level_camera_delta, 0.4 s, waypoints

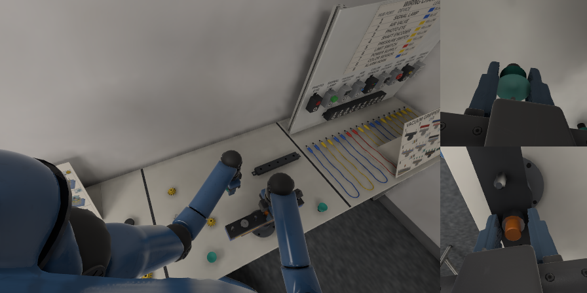R 185 774 283, 0 100 -1, -36 1 93, 36. L 41 817 406, 0 100 0, 41 0 -91, 36. Base. Camera 908, 0 78 62, 100 0 0

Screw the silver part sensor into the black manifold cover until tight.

R500499500500471500478 L500500500500500500489 B500500500
